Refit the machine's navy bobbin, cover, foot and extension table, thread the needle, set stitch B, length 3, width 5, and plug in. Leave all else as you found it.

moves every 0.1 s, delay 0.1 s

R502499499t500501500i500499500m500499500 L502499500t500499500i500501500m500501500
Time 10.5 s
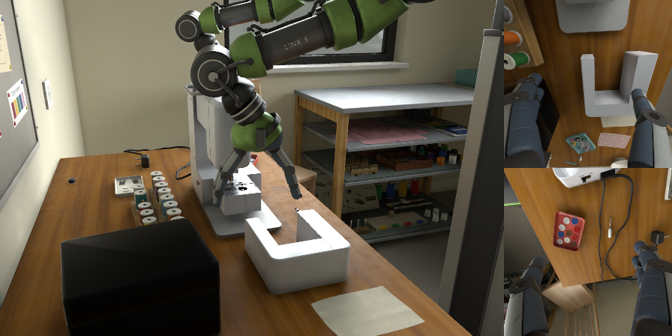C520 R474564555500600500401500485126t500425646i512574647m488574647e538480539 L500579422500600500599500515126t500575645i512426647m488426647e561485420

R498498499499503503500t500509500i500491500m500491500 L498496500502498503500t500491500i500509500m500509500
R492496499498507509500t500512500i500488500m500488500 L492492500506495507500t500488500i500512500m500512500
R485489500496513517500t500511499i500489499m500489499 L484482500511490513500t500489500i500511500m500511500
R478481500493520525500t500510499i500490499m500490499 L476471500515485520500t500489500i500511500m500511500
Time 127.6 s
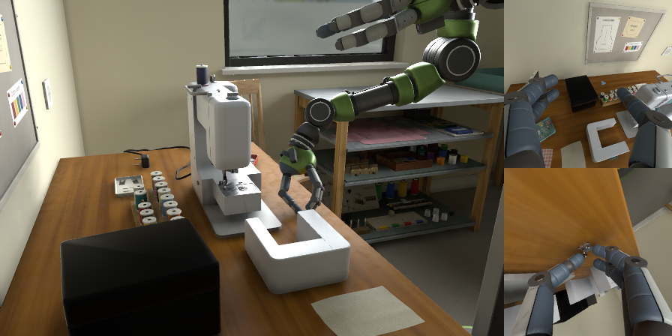C520 R529607469508574433592469476013t500485645i512515647m488515647e620526506 L525507387406534498498500600086t500552646i512449646m488449646e648525403

Rt500497501
Rt500501501i500496500m500496500
Rt500504501i500494500m500494500
R501501500t500504500i500494499
Rt500506500i500494500m500494500
Rt500506500i500497500m500494500
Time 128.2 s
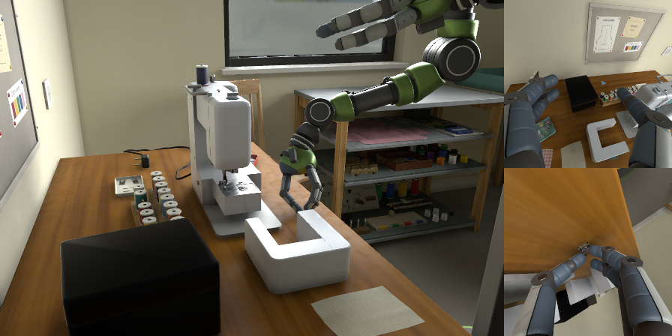C520 R529607469507574433592469476004t500488646i512510647m488509647e620526506 L525507387406534498498500600086t500552646i512449646m488449646e648525403

Rt500505500i500499500
Rt500502499i500497499m500498499
Rt500502498i500496498m500498498
Ri500495498
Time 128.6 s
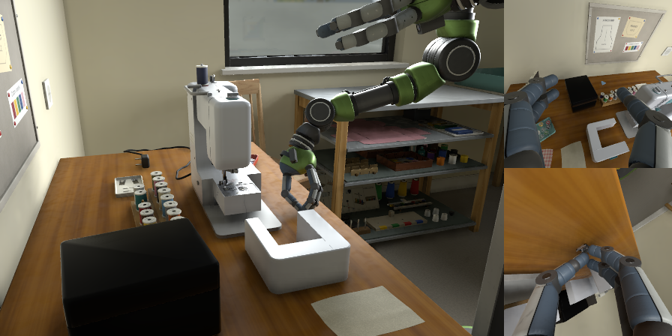C520 R529607469508574433592469476000t500493646i512509647m488505647e620526506 L525507387406534498498500600086t500552646i512449646m488449646e648525403

Rt500504498i500494498m500497499
hold
Rt500503499
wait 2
R501500500
R501499500
R501497500
R501496501
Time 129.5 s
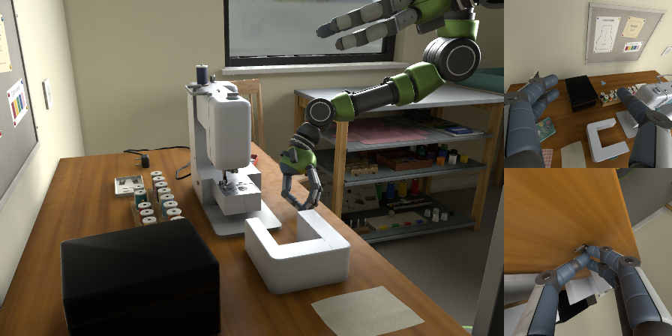C520 R529607469508574433592469476000t500494644i512507646m488504646e620526506 L525507387406534498498500600086t500552646i512449646m488449646e648525403

R500494501500500500500
R500492500
R500490500
R501489500
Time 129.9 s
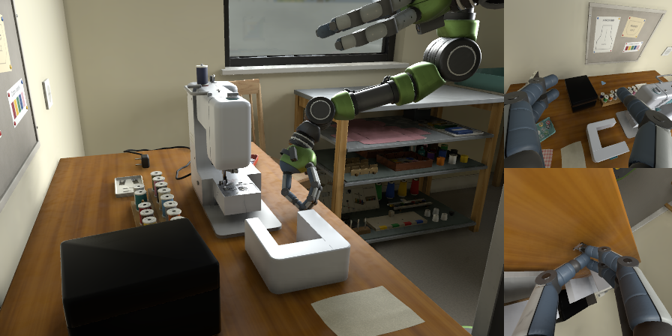C520 R529606469508574434592469476000t500495644i512505646m488504646e621526506 L524507387406534498498500600086t500552646i512449646m488449646e648525403

R501488500
R501488500
R501491500t500501500i500499500m500499500
hold
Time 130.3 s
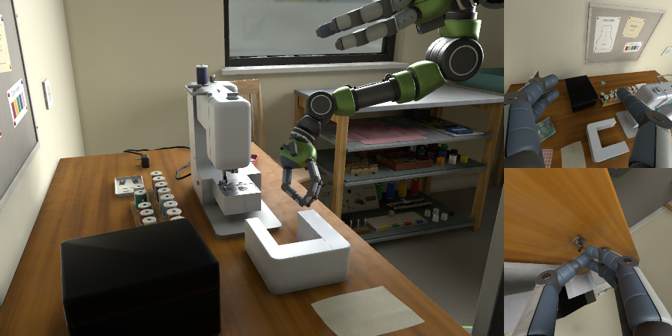C520 R529603469508574434592469476000t500495644i512505646m488504646e622526506 L525507387406534498498500600086t500552646i512449646m488449646e648525403

hold
Rm500498499
Rt500502499
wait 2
R503497494496505497500t500500499i500500499m500500499
R506494487491510492500t500493500i500507500m500507500
